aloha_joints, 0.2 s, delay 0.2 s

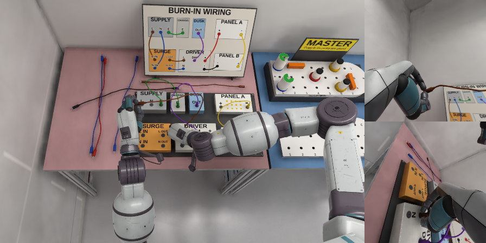R joints 91 33 -109 115 23 -65 50, 635 -9 63, 33 -32 -89, 71 71 1, 7, tips 19 41 153, 32 71 154, 8 66 153. L joints 18 11 -4 125 5 -31 33, 704 164 305, 84 -37 -41, -52 -27 -81, 0, tips 25 -44 133, 27 -70 135, 9 -56 78. Torso joints 551. Base. Camera 216 198 1201, 38 -18 -91, -28 -96 7
[0.307, 0.195, -0.071, 2.181, 0.091, -0.540, 0.569, 0.00, 0.025, -0.044, 0.133, 0.027, -0.070, 0.135, 0.009, -0.056, 0.078, 1.592, 0.582, -1.902, 2.005, 0.405, -1.130, 0.880, 0.06, 0.019, 0.041, 0.153, 0.032, 0.071, 0.154, 0.008, 0.066, 0.153, 0.551, 0.000, 0.000, 0.000]

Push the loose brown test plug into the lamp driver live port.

[0.306, 0.195, -0.071, 2.180, 0.091, -0.539, 0.569, 0.00, 0.025, -0.048, 0.132, 0.028, -0.065, 0.132, 0.009, -0.056, 0.079, 1.593, 0.580, -1.903, 2.003, 0.409, -1.133, 0.876, 0.22, 0.021, 0.036, 0.153, 0.034, 0.082, 0.154, 0.009, 0.080, 0.154, 0.552, 0.000, 0.000, 0.000]
